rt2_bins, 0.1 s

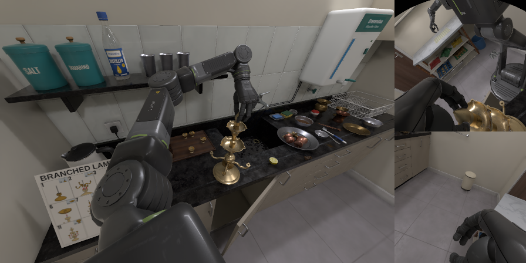R 97 -733 221, 9 32 -94, 96 -27 0, 19, tips 15 30 124, 23 64 125, 7 64 125, -10 40 66, -22 39 59. L 428 366 383, -1 0 -100, 34 94 0, 19, tips 13 -30 124, 24 -64 126, 6 -64 125, -10 -43 56, -22 -42 51. Base. Head 57 38. Camera 37 70 666, 43 66 -61, 84 -54 0

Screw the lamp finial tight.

0 128 128 128 128 128 128 204 128 128 128 128 128 128 128 128 128 128 128 128 128 128 128 128 127 129 127 127 127 243 128 128 128 128 128 128 128 128 128 128 128 128 128 128 128 128 128 128 128 128
